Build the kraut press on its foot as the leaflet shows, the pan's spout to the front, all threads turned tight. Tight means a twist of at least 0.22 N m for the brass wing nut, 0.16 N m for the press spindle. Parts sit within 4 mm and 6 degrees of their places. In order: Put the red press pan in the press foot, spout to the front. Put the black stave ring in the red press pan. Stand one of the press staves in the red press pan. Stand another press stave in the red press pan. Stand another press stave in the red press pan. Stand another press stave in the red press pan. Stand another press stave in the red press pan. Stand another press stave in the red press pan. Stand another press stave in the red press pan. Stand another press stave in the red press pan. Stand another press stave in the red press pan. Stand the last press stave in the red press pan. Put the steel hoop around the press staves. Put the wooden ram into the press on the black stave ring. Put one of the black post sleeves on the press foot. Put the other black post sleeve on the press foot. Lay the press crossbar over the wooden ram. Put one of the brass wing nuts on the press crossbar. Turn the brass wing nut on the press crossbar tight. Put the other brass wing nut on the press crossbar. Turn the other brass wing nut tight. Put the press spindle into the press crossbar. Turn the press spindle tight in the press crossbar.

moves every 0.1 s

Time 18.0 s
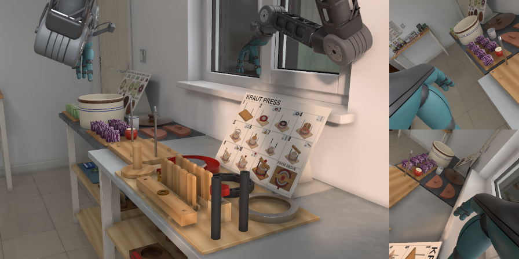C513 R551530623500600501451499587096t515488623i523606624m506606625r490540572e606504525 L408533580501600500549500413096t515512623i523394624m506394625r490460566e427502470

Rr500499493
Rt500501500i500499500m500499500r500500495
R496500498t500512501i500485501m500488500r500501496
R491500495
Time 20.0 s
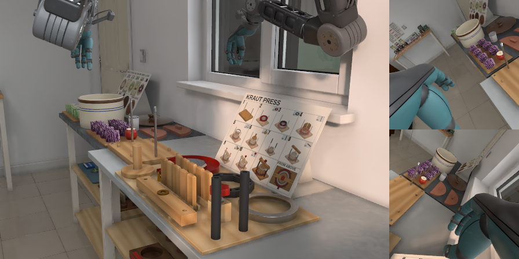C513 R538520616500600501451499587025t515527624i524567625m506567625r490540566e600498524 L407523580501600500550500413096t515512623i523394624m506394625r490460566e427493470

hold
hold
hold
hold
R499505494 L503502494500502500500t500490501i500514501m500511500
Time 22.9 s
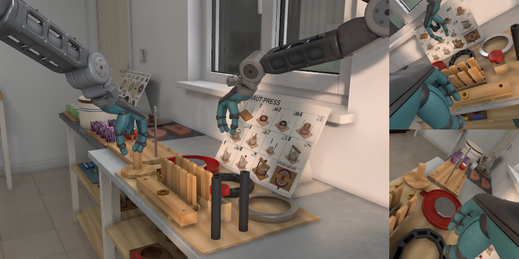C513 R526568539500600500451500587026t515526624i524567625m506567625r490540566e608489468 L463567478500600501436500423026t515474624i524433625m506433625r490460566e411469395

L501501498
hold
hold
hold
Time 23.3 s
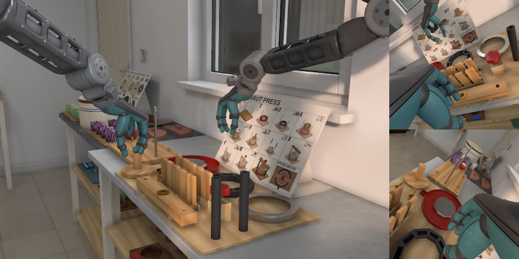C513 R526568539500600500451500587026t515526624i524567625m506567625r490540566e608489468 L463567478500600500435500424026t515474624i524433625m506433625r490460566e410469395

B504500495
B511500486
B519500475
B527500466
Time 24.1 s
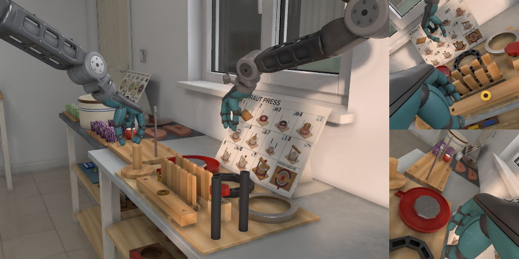C513 R530568555500600500468500595026t515526624i524567625m506567625r490540566e597489470 L456568506500600500422500437026t515474624i524433625m506433625r490460566e389469435

B560512427
B564515423
B567519419
B568525417
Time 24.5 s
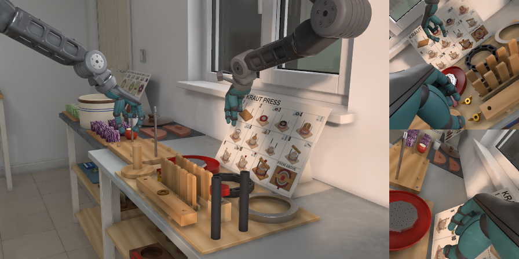C513 R533568573500600500489500599026t515526624i524567625m506567625r490540566e579489475 L450568542500600500410500456026t515474624i524433625m506433625r490460566e369469487

B566530417
B564533418
B560535419
B555537422
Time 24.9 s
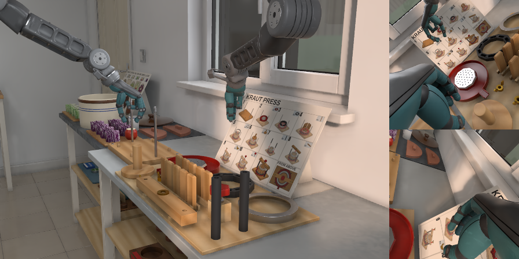C513 R533568589500600500514500599026t515526624i524567625m506567625r490540566e554489483 L445567579500600500402500479026t515474624i524433625m506433625r490460566e353469545

B549537427
B543536433
B536534439
B529531447
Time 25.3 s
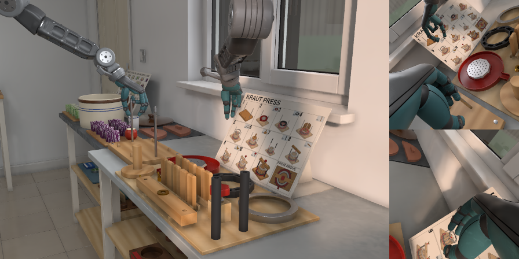C513 R531568599500600500533500594026t515526624i524567625m506567625r490540566e531489491 L443567606500600500400500499026t515474624i524433625m506433625r490460566e346469592

B523527456
B517522465
B512516474
B507509485
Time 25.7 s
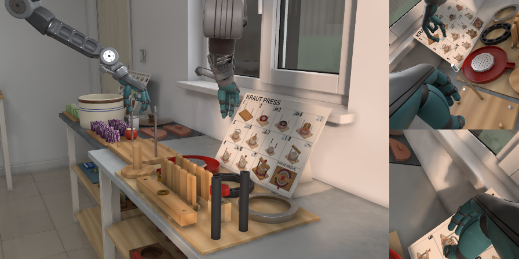C513 R529568603500600500543500590026t515526624i524567625m506567625r490540566e517489495 L442567619500600499400500510026t515474624i524433625m506433625r490460566e345469616

hold
hold
hold
L500500501501500500500
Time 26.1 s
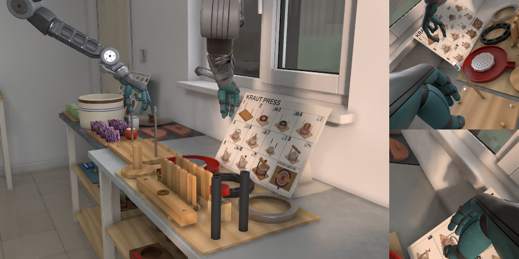C513 R530568603500600500544500590026t515526624i524567625m506567625r490540566e516489495 L443567620500600499401500511026t515474624i524433625m506433625r490460566e345469618

hold
hold
hold
R500501499500497500500 L501497497
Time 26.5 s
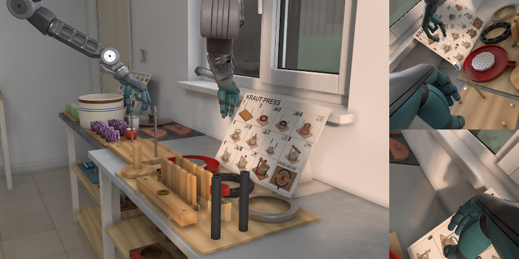C513 R529568603500600500544500590026t515526624i524567625m506567625r490540566e516489495 L443567620500600500401500511026t515474624i524433625m506433625r490460566e345469617

R499503497500493499500 L502495491500500501500
R499506496500488499500 L505497478500499502500
R497508494500484499500 L507499466500499503500
R499509493500481498500 L513501456500498505500
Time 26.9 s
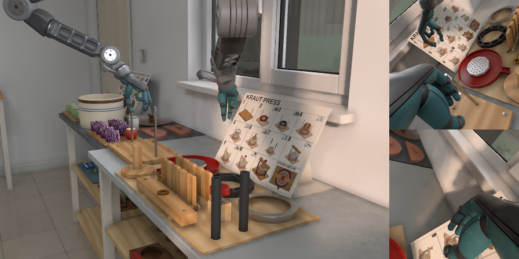C513 R529571601502600500526500597026t515526624i524567625m506567625r490540566e526488494 L445566610497600500401497510026t515474624i524433625m506433625r490460566e345472610

R498509493499481499500 L518502454501498505500
R498509494499481499500 L523511459501498505500
R497508494499481499500 L526521466500498505500
R498508494499481499500 L529530472500498505500
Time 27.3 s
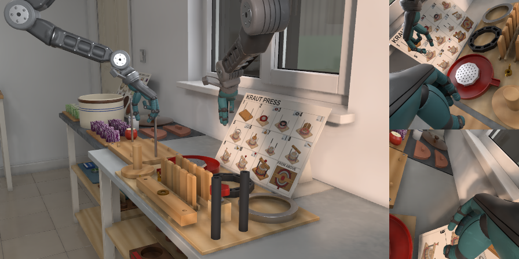C513 R528575599505600499498501600026t515526624i524567625m506567625r490540566e543486495 L455572594489599500401489506026t515474624i524433625m506433625r490460566e354482591

R498509494499481499500 L531534477500499504500
R498509494499481499500 L532537481500499503500
R497509494499481499500 L531537485501499503500
R498509493499481499500 L526539488501499503500
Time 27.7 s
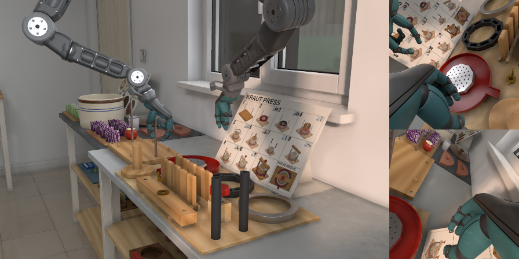C513 R527578596507600500471503596026t515526624i524567625m506567625r490540566e558483501 L468588586484599501401484505026t515474624i524433625m506433625r490460566e371493581

R497509493499481499500 L519539492
R497508494498481499500 L510532497
R498508494498481499500 L504521499
R498509494498481499500 L500510499
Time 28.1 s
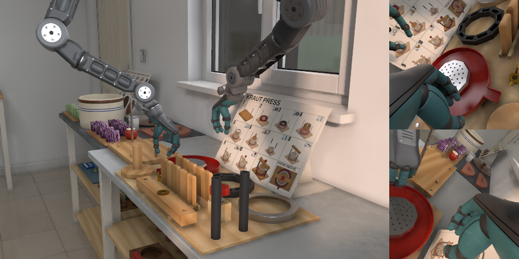C513 R526582593510600500445506584026t515526624i524567625m506567625r490540566e571480510 L472600585483598501402483504026t515474624i524433625m506433625r490460566e382498580

R498509493498481499500
R497509494498481499500
R498509494498481499500
R498508494498481499500
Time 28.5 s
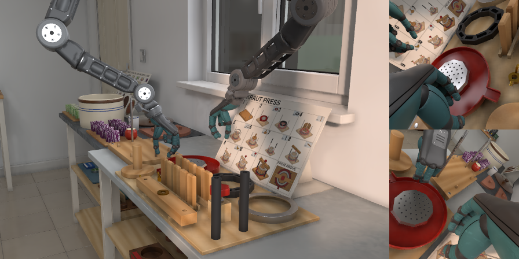C513 R525586591512599500425509565026t515526624i524567625m506567625r490540566e579478520 L472600585483599501402483504026t515474624i524433625m506433625r490460566e382498580

R498508494497481499500
R497508494497481499500
R498509495497481499500
R497509494497481499500
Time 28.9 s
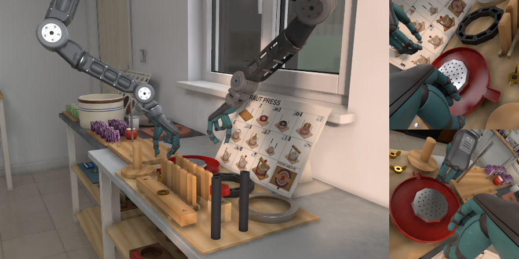C513 R524590588514599500410513542026t515526624i524567625m506567625r490540566e584477532 L472600585483599501402483504026t515474624i524433625m506433625r490460566e382498580

R497508494497481498500
R497508494497481498500
R498509494497482499500
R498512495497483499500
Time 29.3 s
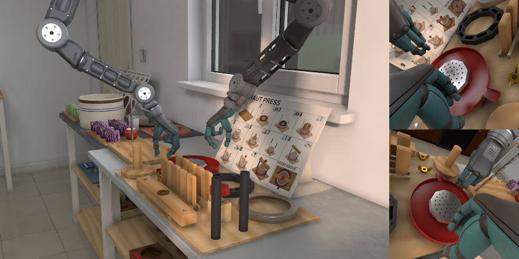C513 R523593586516599500403516516026t515526624i524567625m506567625r490540566e585478541 L472600585483599501402483504026t515474624i524433625m506433625r490460566e382498580

R498516496497486499500
R498518498498491499500
R499517499
R500511499 L500500500
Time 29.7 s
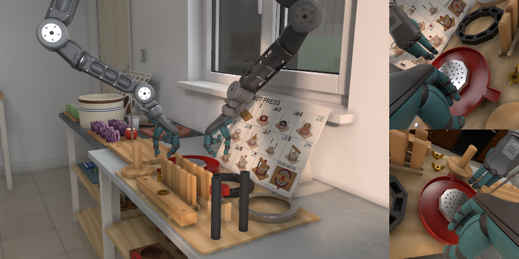C513 R523600585517598499402518504026t515526624i524567625m506567625r490540566e582482547 L472600585483599501402483504026t515474624i524433625m506433625r490460566e382498580

R500504500500500500500
hold
R500500500
L500501500
R500504498 L498504498
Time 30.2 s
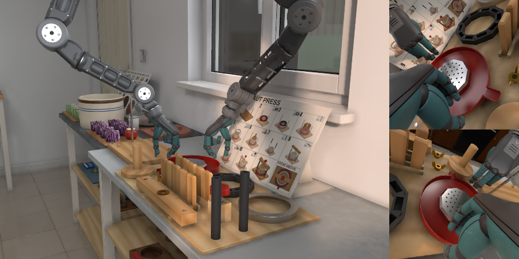C513 R523601585517598500402517504026t515526624i524567625m506567625r490540566e581482547 L472600585483599501402483504026t515474624i524433625m506433625r490460566e382498580

R499509496 L497509497499500501500
R498516495 L497517496
R500521497t500505500i500495500m500495500 L499522498t500495500i500505500m500505500
R500519499 L499520499
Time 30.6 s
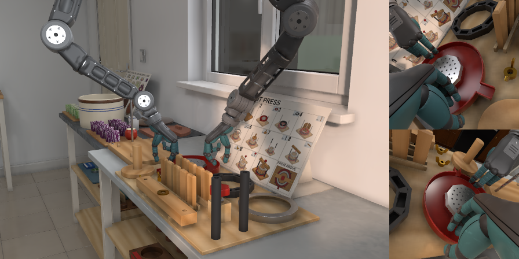C513 R522608583517598499402517504021t515529624i524564625m506565625r490540566e578485548 L470608583482598500402482504021t515472624i524435626m506436626r490460566e385500581

R500514500i500495500m500495500 L499514500t500495500i500506500m500505500
R500507500t500504500i500495500m500495500 L500507500t500496500i500506500m500505500
Ri500495500m500495500 Lt500496500i500506500m501505500
Rt500504500i500495500m500495500 Lt500496500i500506500m501505500
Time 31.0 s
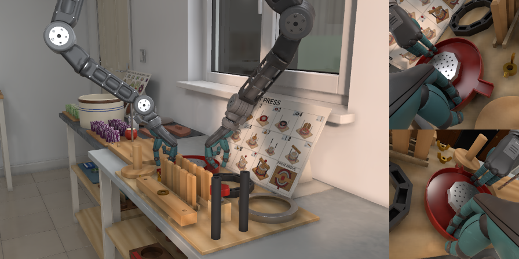C513 R522611583517598499402517504010t515533624i524558625m506558625r490540566e576487549 L470610583482598500402482504009t515466624i524443626m506442626r490460566e387501582

Rt500504500i500495500m500495500 Lt500496500i500506500m500506500
Rt500504500i500495500m500495500 Lt500495500i500506500m500506500
Rt500504500i500496500m500495500 Lt500495500i500501499m500501499
Rt499504500i500500499m500500499 Lt500495500i499500499
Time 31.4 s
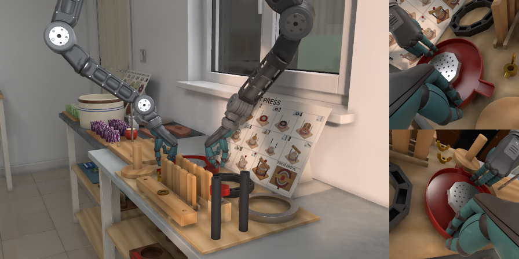C513 R522611583517598499402517504001t516538624i524554626m506554626r490540566e576487549 L471610583482598500402482504001t515461625i524445626m507445626r490460566e387501582

Rt499504500m500501499 Lt500496499i499506498m499505498
Rt500504498i499495498m500496498r500500499 Lt501490496i498512497m499510497r500499498
Rt502511495i498490497m500490496r500500497 Lt502482492i496515495m499514494r500500497
Rt503518492i497486495m499486494 Lt502478490i496514494m499513493r500500497
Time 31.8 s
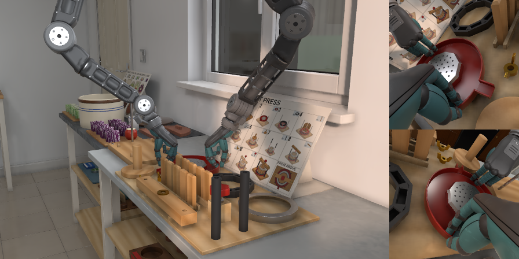C513 R522611583517599499402517504000t515540624i524554625m507553625r490540564e576487549 L471610583482598500402482504000t515460624i524448626m508447626r490460564e387501582

Rt502520491i497487495r500500497 Lr500500497
Rr500500497 L499499500r500500497
R502495500r500500497 L499495500m497511494r500500497
R502490500r500500497 L498491499r500499497
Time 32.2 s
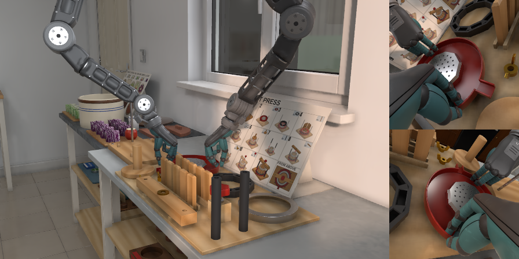C513 R522610583517599499402517504000t516540624i525553625m506553625r490540561e576487549 L471609583482598500402483504000t515460624i525448626m506447626r490460560e387501582

R502488500r500501497 L499488499
R502489500 L499488500r500499497
R502492501i496488495r500501498 L499492500
hold
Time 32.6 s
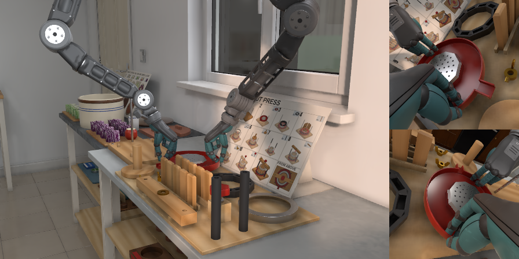C513 R522606583517599499402517504000t516540624i525553625m506553625r490541558e579485547 L471606583483598500402483504000t515461624i525448626m505447626r490459557e384500581

Rt503520491r500501498 Lr500499499
hold
R502498501 L499498500
R502492501 L499492500
R502482501 L499483500
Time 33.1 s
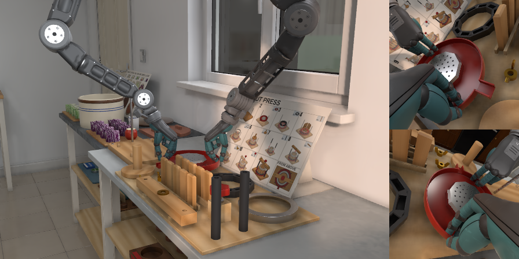C513 R522605583517599499402517504000t516540623i524553625m506553625r490542556e579484547 L471604583483598500402483504000t515461624i525448626m505447626r490458556e384499581

R502468501 L499468500
R502455501 L499455499e480487487
R502447501 L500447499e479486486
R502445500 L500445499e481486489
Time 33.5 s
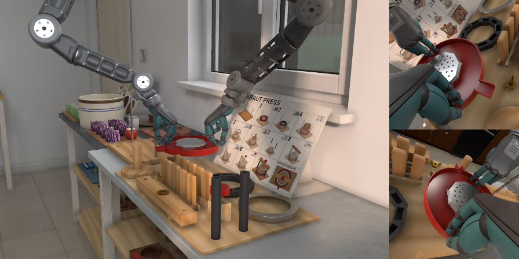C513 R522588583517599500402517504000t516540623i524553625m506553625r490542556e587476542 L471587583483598500402483504000t515461624i525448626m505448625r490458556e376495576

R502444502 L500445500e482487492
R502444502 L500445500e485488492
R501444501 L499445500e487490493
R499445504 L497447502e488490494
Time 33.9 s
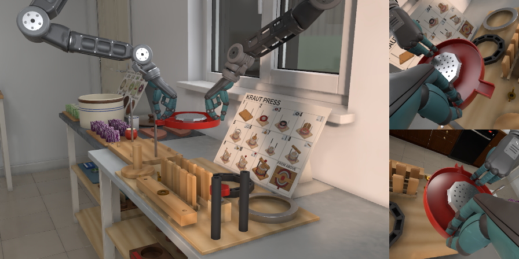C513 R522565583517599500402517504000t516540623i524553625m506553625r490542556e594465536 L471564583483599500402483504000t515460624i525448626m505448625r490458556e370490573

R492455511 L490456510i495514494r500499500e485490502
R484467521 L482468520e481490511
R474481532 L472482531500499501500e474488522
R468491539 L466493538e469485531
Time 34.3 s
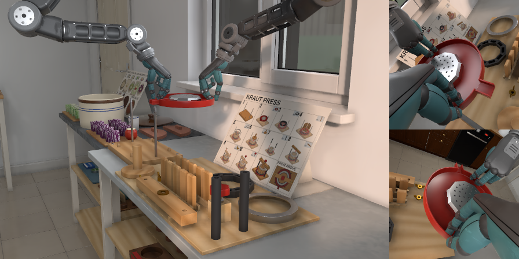C513 R515551590517599500402517504000t516540623i524553625m506553625r490542556e594465540 L464550590483598500402483504000t516460624i526448626m505448625r490457556e362485577

R464497543e482529547 L462499542e467481536
R464499543 L462500542
R464500542 L462500542
R464499542500500499500 L461500543501500500500
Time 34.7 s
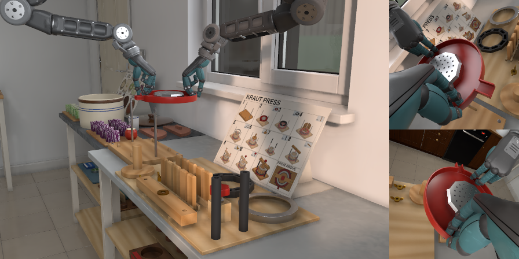C513 R499550607517599499402517504000t516540623i524553625m506553625r490542556e585477559 L448549607482598500402482504000t516460624i526448626m505448625r490457556e348476592

R464499543 L461501543t501478490i494515493
R464499543 L461501543
R464499543 L461500543
R465500542 L461500542i492515493m501510495e486453544
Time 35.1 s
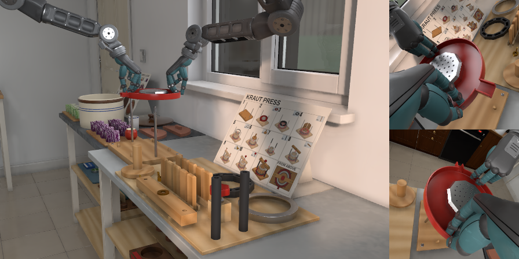C513 R483550624517599499402517504000t516540623i524553625m507553625r490542556e571484576 L433549624483598501402483504000t516461624i528449625m505448625r490457556e338459610

R469504538 L465505538e492460538
R475512531 L472513532i491516493m500508496e498474529
R486527520 L481528521m498506498e503502509
R494540509 L490542512e507527491
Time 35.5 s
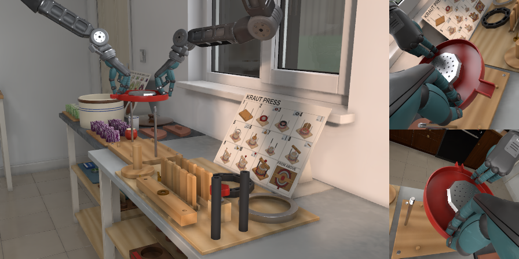C513 R472556637517599499402517504000t516540623i524553625m507553625r490542556e557487587 L421555637482598501402482504000t515461624i524448626m507448626r490457556e337450621

R500550501 L496552503i496515493m499508496e512541483
R502553501 L498554502500500500500e516542483
R502555501 L498555502
R502555501 L499556501t500477490i491516492
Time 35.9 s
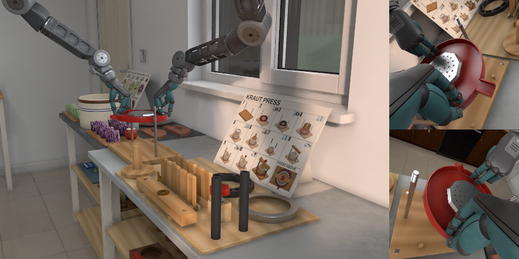C513 R471578637517599498402517504000t516540623i524553625m507553626r490542556e548492585 L421577637483599500402483504000t517461624i528449626m507448626r490457556e343467614

R502553501 L498555502
R502549501 L498551502
R502538501 L498539502
R502525501 L498525501
